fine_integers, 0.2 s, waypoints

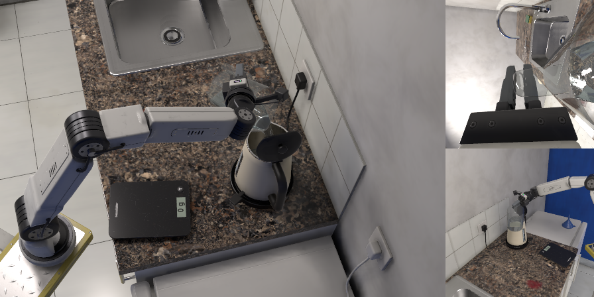R 632 -235 379, 86 45 -25, -9 -34 -94, 10. Camera -251 -624 1591, 47 22 -85, 50 -87 5
63198,-23478,37865,-17663,7706,-9369,968

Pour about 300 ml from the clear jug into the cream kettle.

63062,-24036,38299,-17266,7777,-9242,5
